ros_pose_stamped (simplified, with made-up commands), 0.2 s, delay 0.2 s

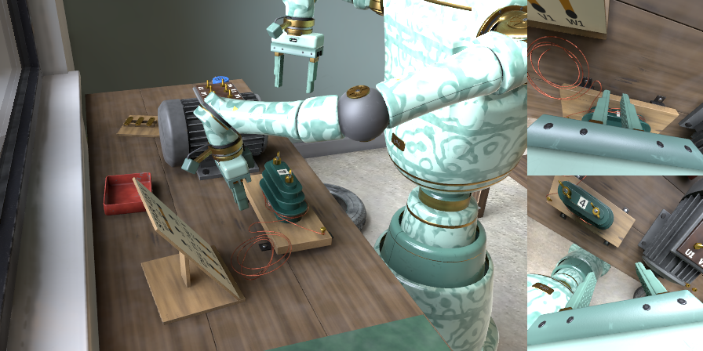R 362 -143 260, 7 7 -100, 71 -71 0, 70. L 542 40 83, -21 -1 -98, 4 -100 0, 20. Base. Camera 789 1015 716, -25 -83 -49, -96 29 0
right_pose: {position: {x: 0.3620, y: -0.1433, z: 0.2600}, orientation: {x: -0.923, y: -0.382, z: -0.045, w: 0.018}}
right_gripper: {position: 0.0700}
left_pose: {position: {x: 0.5422, y: 0.0401, z: 0.0831}, orientation: {x: 0.994, y: 0.018, z: -0.106, w: 0.003}}
left_gripper: {position: 0.0200}
base: {forward: 0.0000, left: 0.0000, turn_left: 0.000}

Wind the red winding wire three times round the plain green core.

right_pose: {position: {x: 0.3618, y: -0.1433, z: 0.2602}, orientation: {x: -0.923, y: -0.382, z: -0.046, w: 0.018}}
left_pose: {position: {x: 0.5355, y: 0.0516, z: 0.0783}, orientation: {x: 0.995, y: 0.001, z: -0.105, w: 0.004}}
left_gripper: {position: 0.0158}
base: {forward: 0.0001, left: -0.0001, turn_left: 0.000}
